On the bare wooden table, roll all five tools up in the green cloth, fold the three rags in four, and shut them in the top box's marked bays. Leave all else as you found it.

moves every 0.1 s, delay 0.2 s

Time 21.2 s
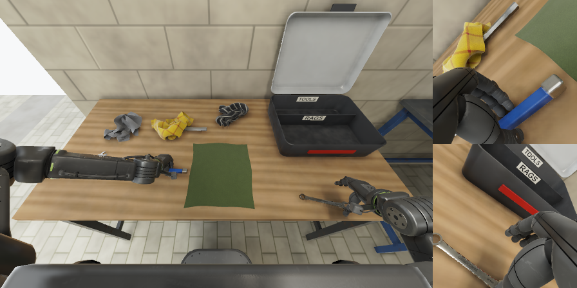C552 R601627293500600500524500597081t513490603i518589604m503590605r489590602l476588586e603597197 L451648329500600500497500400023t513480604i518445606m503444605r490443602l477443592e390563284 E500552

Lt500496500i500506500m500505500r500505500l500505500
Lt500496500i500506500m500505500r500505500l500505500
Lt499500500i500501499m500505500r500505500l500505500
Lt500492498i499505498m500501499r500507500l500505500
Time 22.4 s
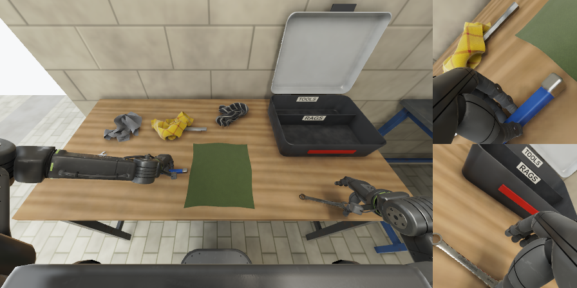C552 R601627293500600500524500597081t513490603i518589604m503590605r489590602l476588586e603597197 L451648329500600500497500400010t515475604i521452606m503452605r489454603l476456592e390563284 E500552

L500498499t501469486r501503499
L502491499
L505483501
L511478503
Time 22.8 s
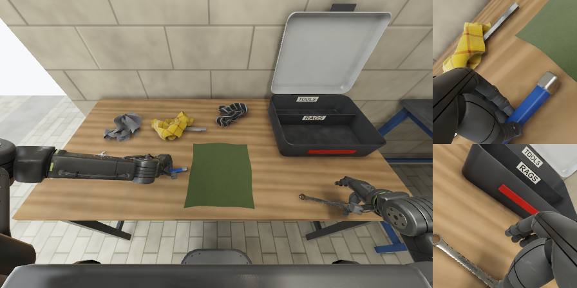C552 R601627293500600500524500597081t513490603i518589604m503590605r489590602l476588586e603597197 L451648329500600500497500400010t515474604i516451606m504452605r490456601l476456592e390563284 E500552

L518477505t500471486i501521490
L527481508e515492518
L534485510e525495525
L541489513e532499529
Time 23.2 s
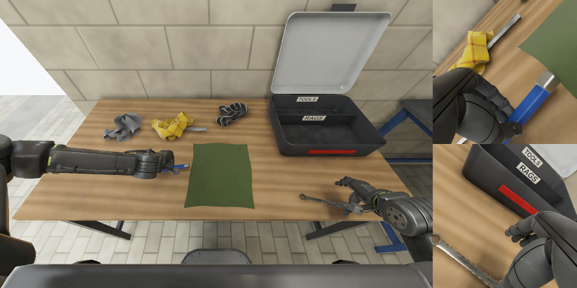C552 R601627293500600500524500597081t513490603i518589604m503590605r489590602l476588586e603597197 L455642330500600500497500400010t514474604i516451606m504452605r490457602l476456592e391561285 E500552

L547492514500499499500e538501531
L551494514
L553495514
L552496513500499500500
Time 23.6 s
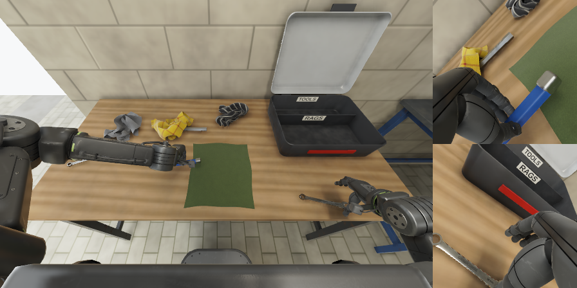C552 R601628293500600500524500597081t513490603i518589604m503590605r489590602l476588586e603597197 L468639335500600500497500400010t514474604i516451606m504452605r490456602l476456592e400560293 E500552

L551497512e547507523
L549501511e546506520
L547505509500499499500e545510516
L545511509e546513513
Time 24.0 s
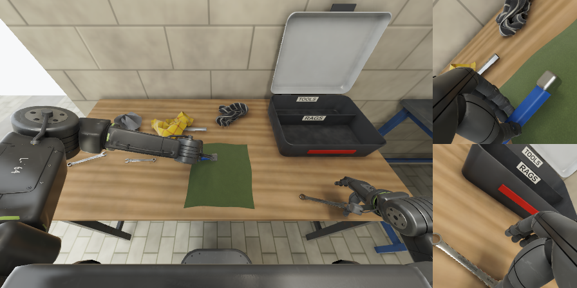C552 R601628293500600500524500597081t513490603i518589604m503590605r489590602l476588586e602597197 L485638339500600500498500400010t514474604i516451606m504452605r490456602l476456592e414562302 E500552

L543515508500499499500t500471486
L536515506501499500500
L528513504
L516508502
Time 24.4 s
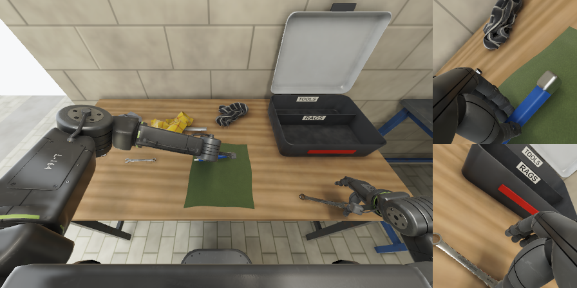C552 R601627293500600500524500597081t513490603i518589604m503590605r489590602l476588586e602597197 L499641343500600499499499400010t513474604i516451606m504452605r490456602l476456592e429565307 E500552

hold
hold
L500500499
hold
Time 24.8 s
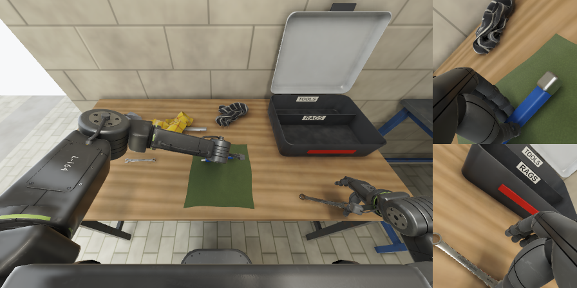C552 R601627293500600500524500597081t513490603i518589604m503590605r489590602l476588586e602597197 L505644344500600500500500400010t513474604i516451606m504451605r490456602l476456592e436569308 E500552

hold
L499500499
L499502499
L499505500
L499507500
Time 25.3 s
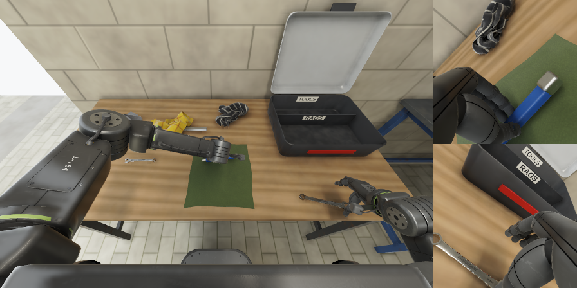C552 R601627293500600500524500597081t513490603i518589604m503590605r489590602l476588586e602597197 L505644344500600500500500400010t513474604i516451606m504451605r490456602l476456592e436569308 E500552

L499507500
L499507499
L499507499
L499507499t500471487
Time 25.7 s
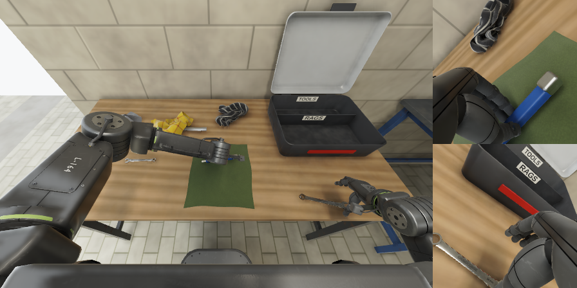C552 R601627293500600500524500597081t513490603i518589604m503590605r489590602l476588586e602597197 L505647344500600500500500400010t513474604i516451606m504451605r490456602l476456592e437570307 E500552

L499507499
L499499499r500501500
hold
hold
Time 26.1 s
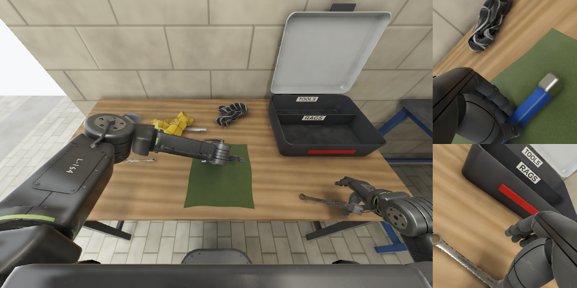C552 R601627293500600500524500597081t513490603i518589604m503590605r489590602l476588586e602597197 L505648344500600500500500400010t513474604i516451606m504452605r490456601l476456592e437572308 E500552

hold
hold
hold
L499500499t499473489i500520491m500507497r499500500
Lt499487496i500509497m500503499r500501500
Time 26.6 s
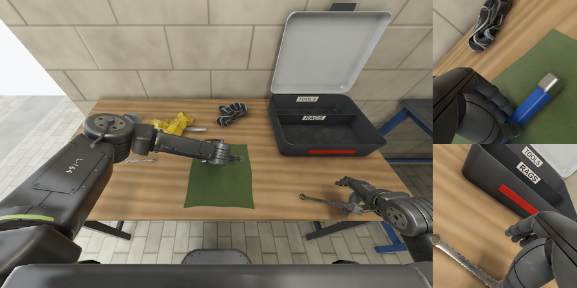C552 R601627293500600500524500597081t513490603i518589604m503590605r489590602l476588586e602597197 L505648344500600500500500400010t513474604i516451606m504452605r490456601l476456592e437571307 E500552

Lt501500500i500499500m500499500r501500500
Lt500501500r500499500l500499500
Lt500501500i500499500m500498500r500497500l500498500
Lt499501500i500498500m500498500r500496500l500497500
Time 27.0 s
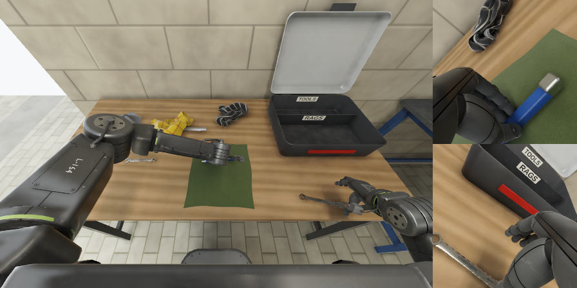C552 R601627293500600500524500597081t513490603i518589604m503590605r489590602l476588586e602597197 L505648344500600500500500400013t513475605i517449606m503450605r490456601l476456592e437571307 E500552

Lt499503500i499496500m500496500r500495500l500495500
Lt499508499i500490499m500491500r500485501l500487500
Lt500509500i501489499m500488500r500488501l500482500
Lt500506500r500490501
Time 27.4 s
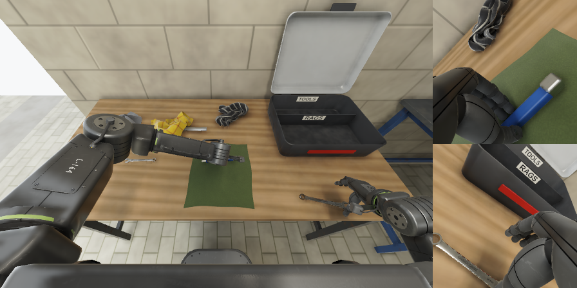C552 R601627293500600500524500597081t513490603i518589604m503590605r489590602l476588586e602597197 L505648344500600500500500400019t513478605i516446606m503447605r490451601l476452592e437572307 E500552

Lr500494500l501492500
hold
hold
hold
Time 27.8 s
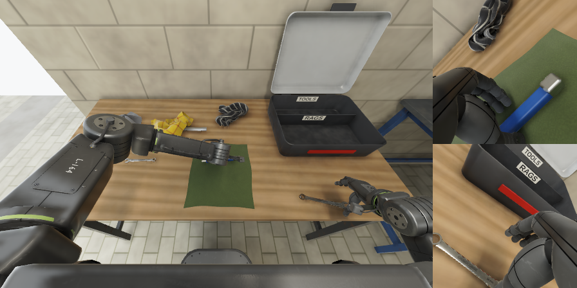C552 R601627293500600500524500597081t513490603i518589604m503590605r489590602l476588586e602597197 L505648344500600500500500400036t512485604i517436605m503436605r490438602l477435592e437572307 E500552

hold
L498489500t500501500i500499500m500499500r500499500l500499500
L497479501t500502500i500498500m500498500r500497500l500497500
L494470504m500498500
L489467509501499500500t500502500i500498500m500498500
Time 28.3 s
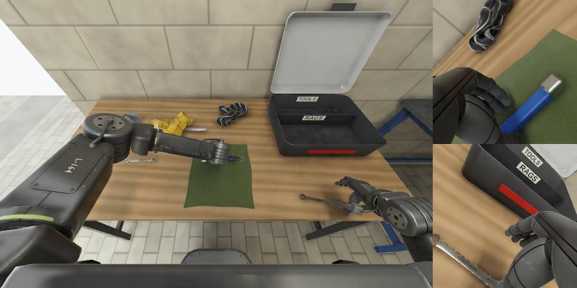C552 R601627293500600500524500597081t513490603i518589604m503590605r489590602l476588586e602597197 L505647344500600500500500400037t512486604i517436605m503436605r490436602l477434592e437571307 E500552

L480469517504499500500t500502500i500498500m500498500r500498500l500498500e482479501
L472474524507499500500t500502500i500498500m500498500r500498500l500498500e478481499
L464479532510500500500t500502500i500498500m500498500r500498500e473485496
L459484537513500500500l500499500e472490494
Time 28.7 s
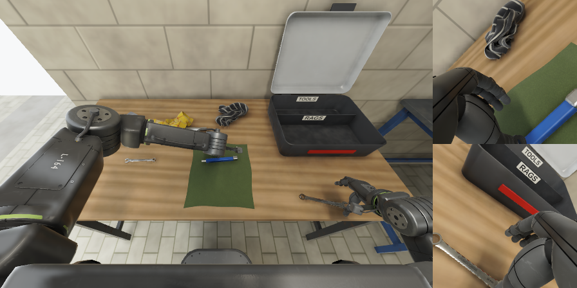C552 R601627293500600500524500597081t513490603i518589604m503590605r489590602l476588586e602597197 L501637348500600502501502400042t512488604i517433605m503433605r490433602l477431592e433566308 E500552

L457489540514500500500e474495493
L458493541514500500500e478499493
L460497541512500500500e481502493
L463500541511500500500e486504494
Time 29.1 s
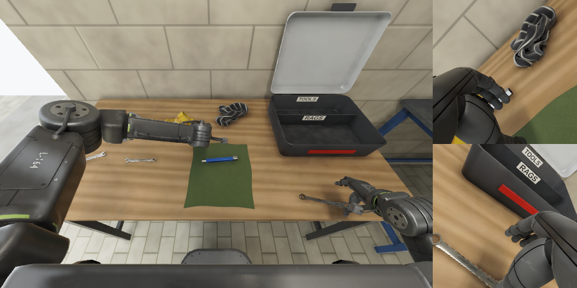C552 R601627293500600500524500597081t513490603i518589604m503590605r489590602l476588586e603597197 L489632360500599516501516401045t512489604i517432605m503432605r490431602l477429592e424562306 E500552

L464503541510500500500e490507495
L467505540510500500500e494509496
L472506535508500500500e499511498
L479506527507500500500e501509499
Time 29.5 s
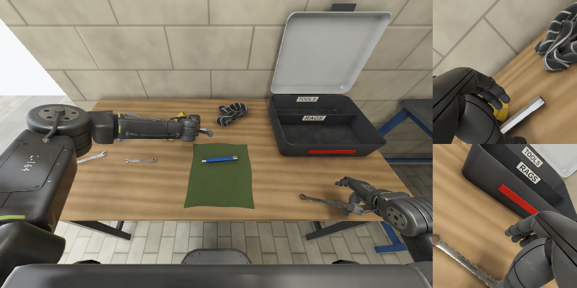C552 R601628293500600500524500597081t513490603i518589604m503590605r489590602l476588586e602597197 L477632374500596527501527404045t512489604i517432605m503432605r490431602l477429592e419562304 E500552

L487503516
hold
hold
L499500500
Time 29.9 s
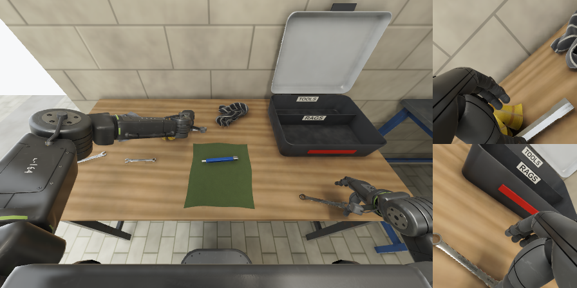C552 R601627293500600500524500597081t513490603i518589604m503590605r489590602l476588586e603597197 L470634383500594534500534406045t512489604i517432605m503432605r490431602l477429592e418565303 E500552

hold
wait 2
L501503503497500500500t500499500i500501500m500501500r500501500l500501500
L503508507494500500500t500498500i500502500m500502500r500502500l500502500
L505515511491500500500t501495500l500502500
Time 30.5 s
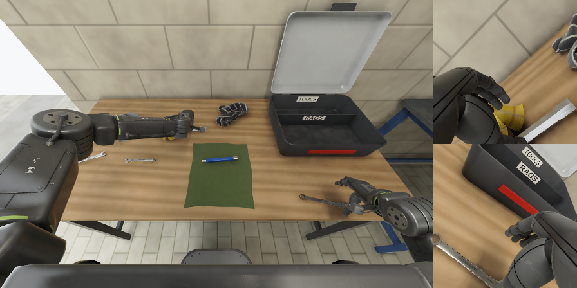C552 R601627293500600500524500597081t513490603i518589604m503590605r489590602l476588586e603597197 L470634383500594534501534406045t512489604i517432605m503432605r490431602l477429592e419565303 E500552

L505521513489500500500t500498500i500502500m500502500r500502500
L504526512489500500500t500496500i500502500r500502500l500502500
L503527510491500500500t501492499i500505499m500503499
L501524506t500498500i500501500m500501500
